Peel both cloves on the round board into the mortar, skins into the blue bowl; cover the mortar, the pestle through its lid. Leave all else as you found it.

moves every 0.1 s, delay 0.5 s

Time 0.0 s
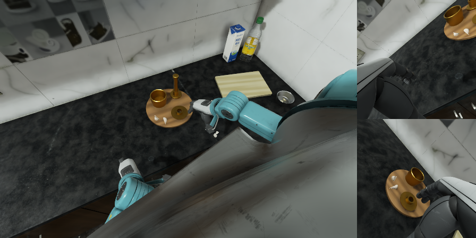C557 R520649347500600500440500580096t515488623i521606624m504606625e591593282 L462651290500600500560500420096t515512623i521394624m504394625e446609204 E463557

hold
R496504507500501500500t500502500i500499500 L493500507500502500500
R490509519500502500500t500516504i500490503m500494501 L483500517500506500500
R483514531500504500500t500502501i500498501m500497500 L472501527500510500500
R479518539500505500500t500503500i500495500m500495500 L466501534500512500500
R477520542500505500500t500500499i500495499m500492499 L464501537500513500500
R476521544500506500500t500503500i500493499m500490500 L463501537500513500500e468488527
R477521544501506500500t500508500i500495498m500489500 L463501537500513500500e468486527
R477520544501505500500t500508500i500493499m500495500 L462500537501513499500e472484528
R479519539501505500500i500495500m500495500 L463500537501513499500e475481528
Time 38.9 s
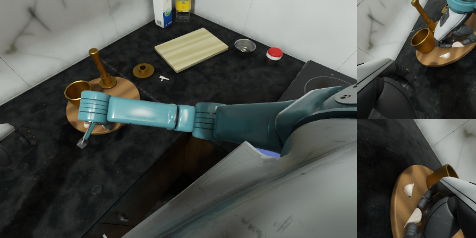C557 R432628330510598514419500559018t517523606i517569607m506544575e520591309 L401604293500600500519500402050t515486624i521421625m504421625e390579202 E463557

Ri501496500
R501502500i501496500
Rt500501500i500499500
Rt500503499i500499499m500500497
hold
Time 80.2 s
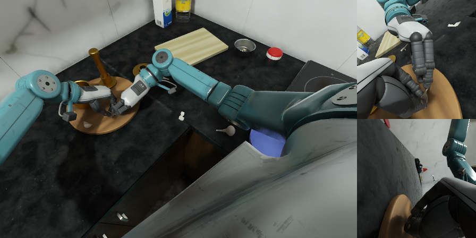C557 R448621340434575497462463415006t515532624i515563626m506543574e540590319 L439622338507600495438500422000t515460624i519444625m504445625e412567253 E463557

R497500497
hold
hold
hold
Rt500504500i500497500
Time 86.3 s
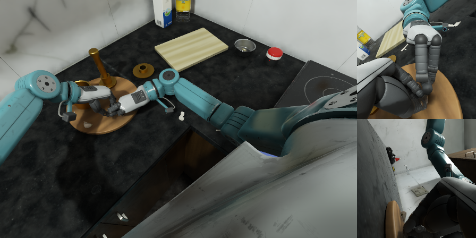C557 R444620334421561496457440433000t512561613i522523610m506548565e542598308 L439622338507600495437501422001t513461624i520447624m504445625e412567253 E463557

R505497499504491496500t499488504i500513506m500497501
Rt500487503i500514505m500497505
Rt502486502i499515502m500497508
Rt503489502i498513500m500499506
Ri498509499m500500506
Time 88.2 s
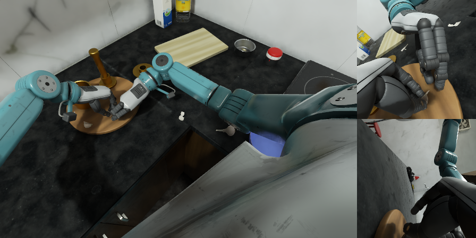C557 R448618332429570487471454416010t515530624i516564626m506544574e540591317 L439622338507600495437501422001t514461624i520447624m503445625e412567253 E463557

R497503500501515496500t500501500i500499500 L500503499
R496503500502516496500
R495504500502515496500
R494504502501510497500
R494504504500505499500
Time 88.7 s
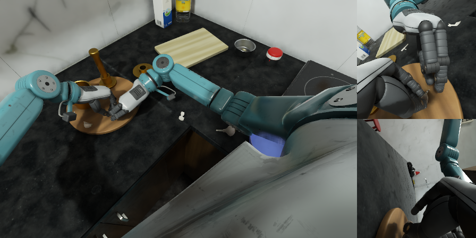C557 R447619332431572494461456419008t515531624i516564626m506544574e544594314 L439622338507600495437501422000t514461624i520446625m504445625e412567253 E463557

hold
hold
hold
hold
R500501502
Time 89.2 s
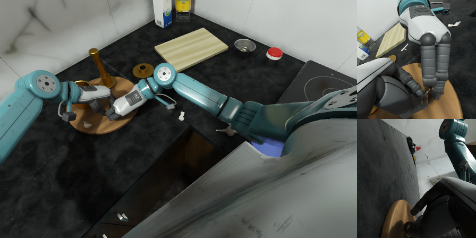C557 R445620333436576511441461429007t515531624i516563626m506544574e548596311 L439622338507600495437500422000t515461624i520446625m504445625e412567253 E463557

R501501503
R501500504
R502500504
R502501504
R502501504
R502500504
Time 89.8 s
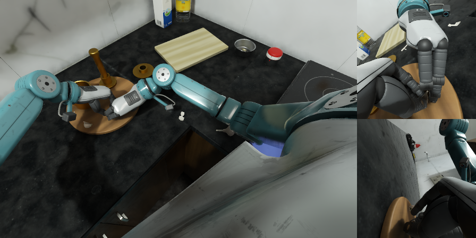C557 R444621334436576512440461430007t515531624i516563626m506544574e547596311 L439622338507600495437500422000t515461624i520445625m504445625e412567253 E463557

R502500504
R502500503
R502500503i500499499 Lt503481493i500514495m500507497
R502500504i500498499
R502500504
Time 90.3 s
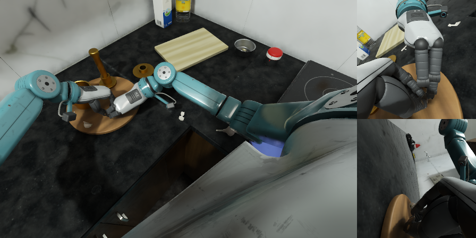C557 R445621336436576512440461430008t515531624i516563626m506544574e547596312 L439622338507600495437501422000t515460624i520445625m504445625e412567253 E463557

Ri500497499
hold
Ri500496499
Ri500496499
hold
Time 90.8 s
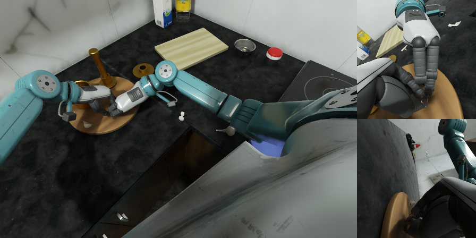C557 R446621338436576512440461430008t515531624i515564626m506544574e548595312 L439622338507600495438501422000t516460624i522444626m503445625e412567253 E463557

R499501499i500496499
R498500495
R496500492i500496499
R496501492 Lt501482493
R496501494i500498500
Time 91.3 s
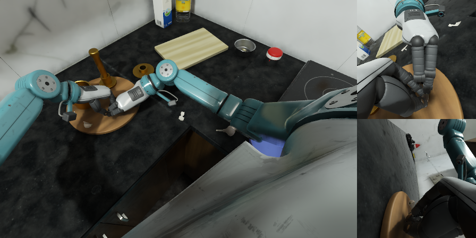C557 R447621338436576512440461430008t515531624i515563625m506544574e548595312 L439622338507600495438501422000t516459624i522444626m503445625e412567253 E463557

R497502496t500501500i499502501
R498502498i499503501
Ri500503501
hold
Ri500501500
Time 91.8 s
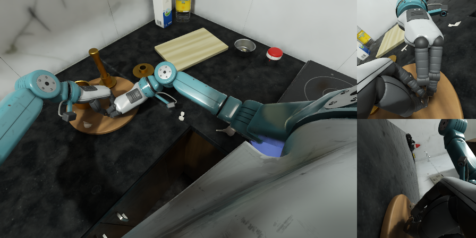C557 R446621335437576512440461430006t515531624i516560625m506544574e548596311 L439622338507600495438501422000t516460624i522444626m503446625e412567253 E463557

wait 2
L500505498
L500506498
L500507498
L500508498
Lt500481492i498514493m501506497
hold
